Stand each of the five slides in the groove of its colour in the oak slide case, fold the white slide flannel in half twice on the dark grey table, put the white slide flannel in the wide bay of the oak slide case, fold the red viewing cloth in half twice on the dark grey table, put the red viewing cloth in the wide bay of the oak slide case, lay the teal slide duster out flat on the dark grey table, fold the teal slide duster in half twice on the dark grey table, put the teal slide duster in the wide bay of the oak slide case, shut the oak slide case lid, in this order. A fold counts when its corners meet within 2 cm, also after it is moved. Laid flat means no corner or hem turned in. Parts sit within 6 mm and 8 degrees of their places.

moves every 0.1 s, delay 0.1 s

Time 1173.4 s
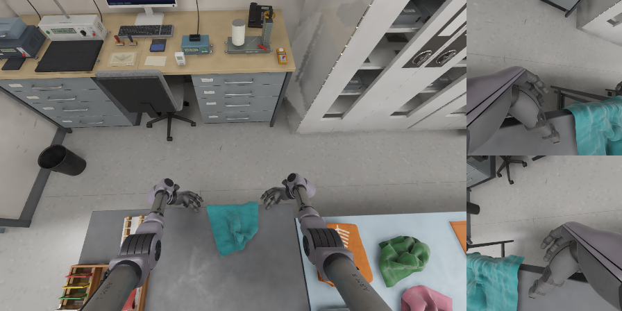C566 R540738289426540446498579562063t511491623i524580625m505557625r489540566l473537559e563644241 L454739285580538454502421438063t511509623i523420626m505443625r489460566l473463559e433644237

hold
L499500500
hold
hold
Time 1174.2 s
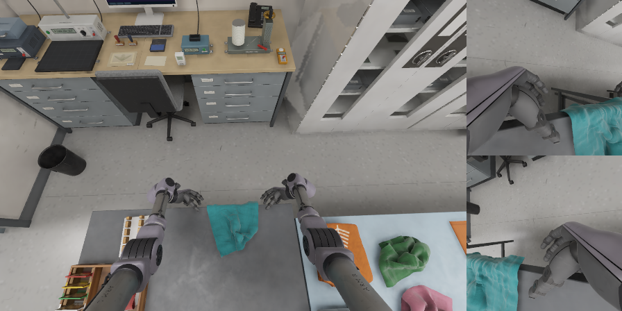C566 R540738289426540446498579562063t511491623i524580625m505557625r489540566l473537559e563644241 L455737287579542455503424435063t511509623i523420626m505443625r489460566l473463559e434645234

L513491507508502502500
R500500500 L514494507508502502500
L515497506508502502500
L516499505508502502500
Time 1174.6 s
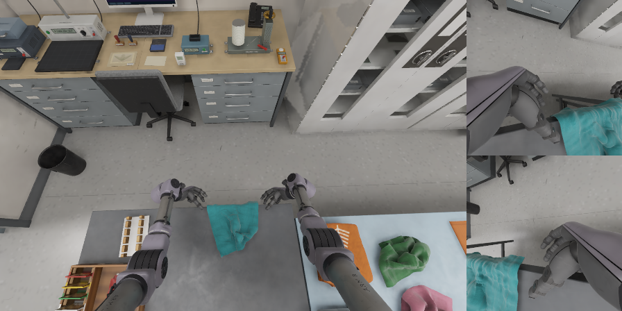C566 R540738288426540446498579562063t511491623i524580625m505557625r489540566l473537559e563644241 L460734290576548457503431428063t511509623i523420626m505443625r489460566l473463559e438649226

L516500504508502502500
L516499504507502502500
L514499503506501502500
L512500502505501502500
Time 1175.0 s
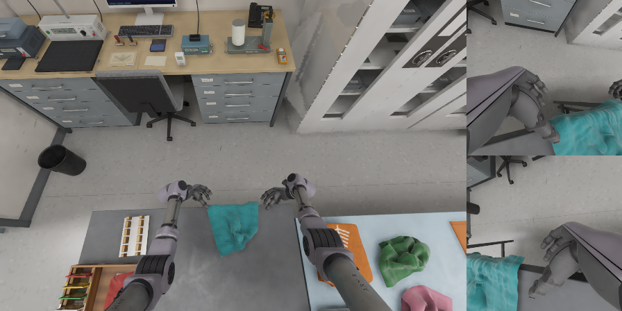C566 R540738288426540446498579562063t511491623i524580625m505557625r489540566l473537559e563644241 L467734292573556461503441420063t511509623i523420626m505443625r489460566l473463559e443650223

L507504500503501501500
L503508499
L501508500
L500506499
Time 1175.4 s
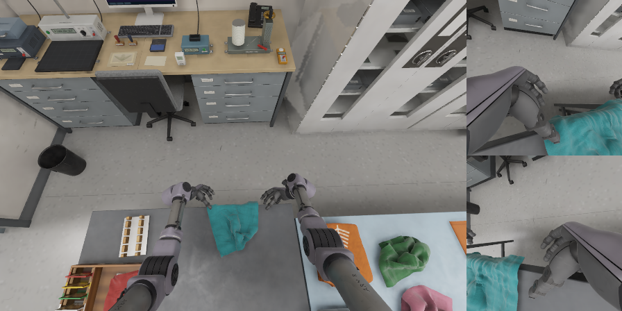C566 R540738288426540446498579562063t511491623i524580625m505557625r489540566l473537559e563644241 L470736292572559462502444417063t511509623i523420626m505443625r489460566l473463559e446650222

L500503497
L499501494
L499501492
L499501491
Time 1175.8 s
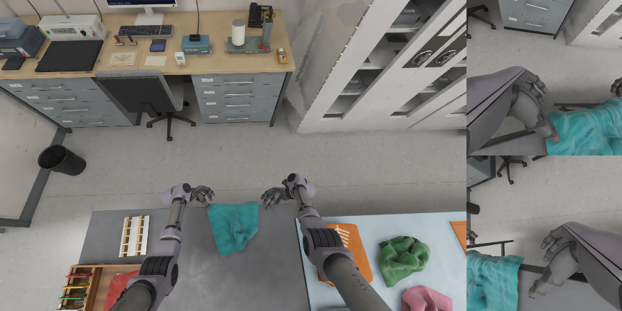C566 R540738288426540446498579562063t511491623i524580625m505557625r489540566l473537559e563644241 L470737291572558462503444417063t511510623i523420626m505443625r489460566l473463559e446650222

L499500490
L499500490
L499500491
L499500493
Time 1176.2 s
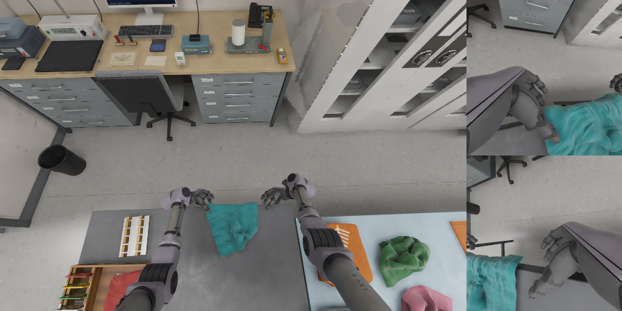C566 R540738288426540446498579562063t511491623i524580625m505557625r489540566l473537559e563644241 L470737287572559462503444417063t511510623i523420626m505443625r489460566l473463559e446651217

hold
hold
hold
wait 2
R497500499 L502500503500503500500
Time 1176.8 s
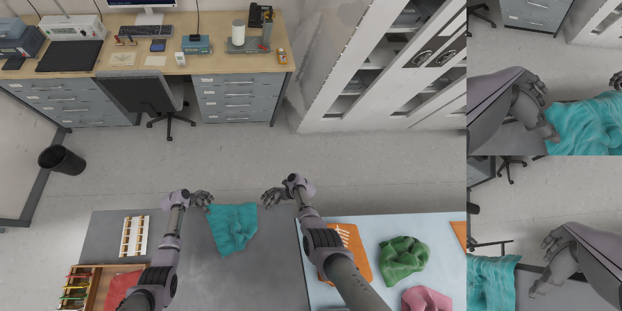C566 R540738288426540446498579562063t511491623i524580625m505557625r489540566l473537559e563644241 L469737285572558462503444417063t511510623i523420626m505443625r489460566l473463559e446652215

R494501499 L503500506500506500500
R492501499 L503501508500508500500
R491500499 L503501508499508500500
R490500497 L503500506499507500500
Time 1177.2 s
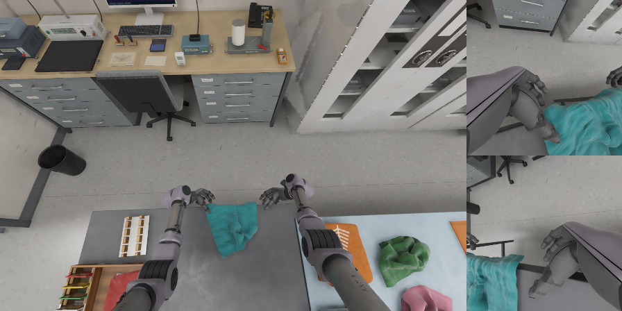C566 R538738288426540446498579562063t511491623i524580625m505557625r489540566l473537559e562645240 L470737287569558457496443418064t511511623i523420626m505443625r489460566l473463559e446650221

R489500497 L502499505499505500500
R488500498 L501498502498502500500
R488500498 L499498500496498499500
R488500499 L496500498493494498500
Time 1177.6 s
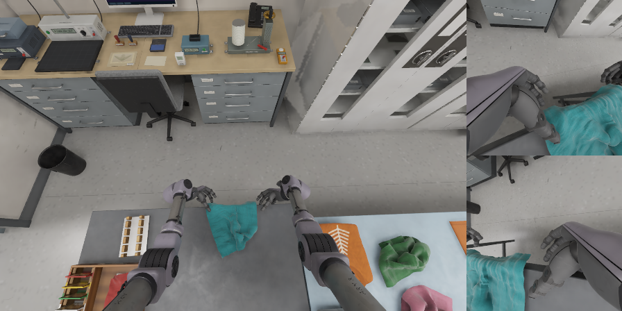C566 R533738287426540446498579562063t511491623i524580625m505557625r489540566l473537559e559646237 L471737289566557451490442419063t511510623i523420626m505443625r489460566l473463559e446648227

R488500498 L493501497490492498500
R488500498 L493502496488491498500
R489499498 L495503494488490497500
R490499498 L497503493488490497500
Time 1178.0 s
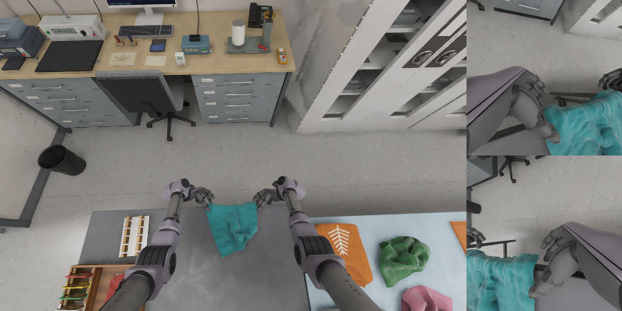C566 R528738287426540446498579562063t511491623i524580625m505557625r489540566l473537559e556647236 L469737288573548451497431427063t511510623i523420626m505443625r489460566l473463559e444648229

R490499498 L497502494489491497500
R491500498 L498500497493494498500
R492500498 L499499498
hold
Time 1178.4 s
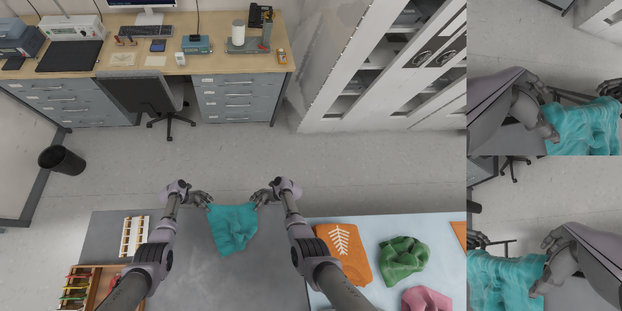C566 R524738287426540446498579562063t511491623i524580625m505557625r489540566l473537559e554647234 L468737286580538454502421438063t511510623i523420626m505443625r489460566l473463559e442647231

hold
hold
hold
L500500499
L500500498
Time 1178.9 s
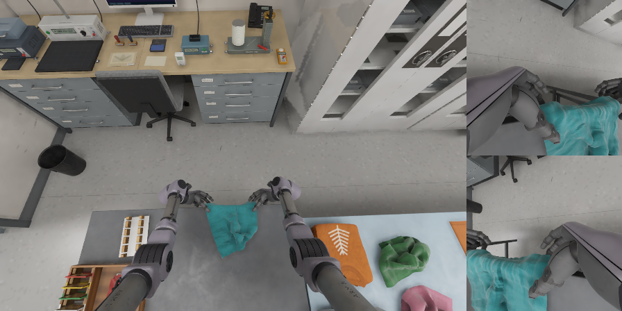C566 R523737286426540446497579562063t511491623i524580625m505557625r489540566l473537559e553647234 L468737286581538454502421439063t511510623i523420626m505443625r489460566l473463559e442647230

hold
hold
hold
R499497499501501500500 L499497499501500500500
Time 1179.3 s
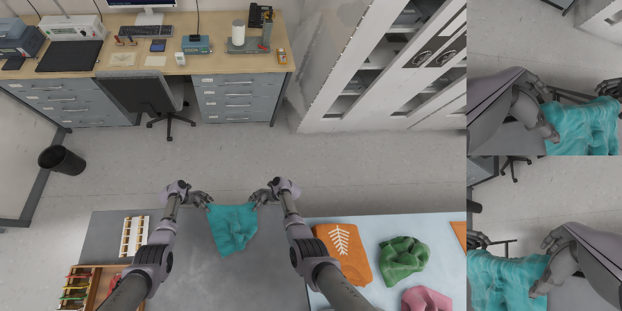C566 R523737286426540446497579562063t511491623i524580625m505557625r489540566l473537559e553647234 L468737285580538454502421439063t511510623i523420626m505443625r489460566l473463559e442648230

R499493498502501500500 L499493499502500500500
R500490498503501500500 L500492498503500500500
R501490499503500500500 L500491499503500500500
R501491499502500500500 L500491499503500500500
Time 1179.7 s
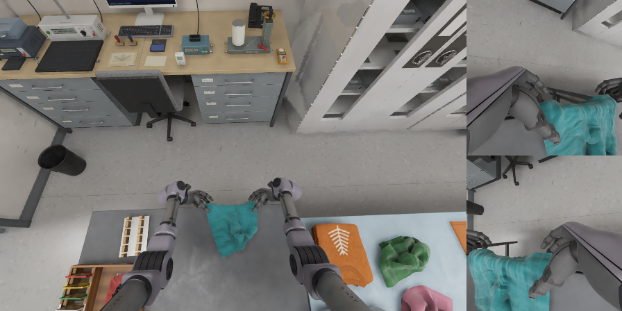C566 R523734287426542448498576564063t511491623i524580625m505557625r489540566l473538559e553649229 L468734285580540456502423436063t511510623i523420626m505443625r489460566l473463559e442649225

R500491499502501500500 L500492499503500500500
R500492500503501500500 L500493499502500500500
R500493500 L501494499502500500500
R500494501501500501500 L501495500
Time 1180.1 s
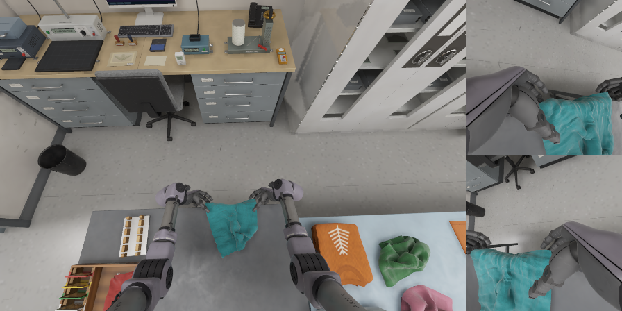C566 R523731286426544449498574567063t511491623i524580625m505557625r489540566l473537559e553651224 L468731285580541457503426433063t511510623i523420626m505443625r489460566l473463559e442650220

R500496502501500501500 L500497500
R500499501501500500500 L500499500
hold
R500500500
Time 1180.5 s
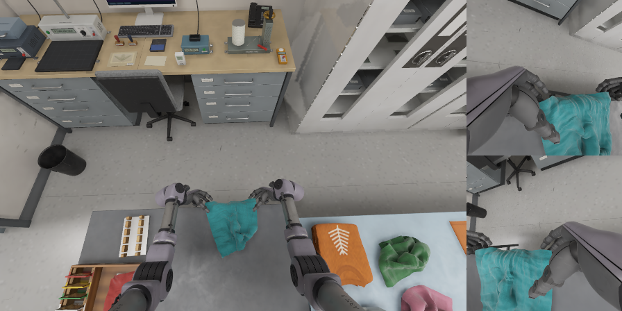C566 R523729287425544450498573568063t511491623i524580625m505557625r489540566l473537559e553651223 L468730285580542458503426432063t511510623i523420626m505443625r489460566l473463559e442651219

L500500500501500500500
hold
hold
hold
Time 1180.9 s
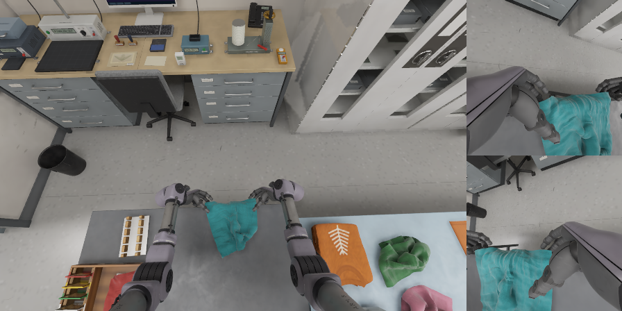C566 R523729287425544450498573568063t511491623i524580625m505557625r489540566l473537559e553651222 L468730285580542458503427432063t511510623i523420626m505443625r489460566l473463559e442651218

Lt500499500i500505500
Lt500493501i500503500
Lt502486503i500503501
Lt502487502i500503500
Lt502487502i500503501
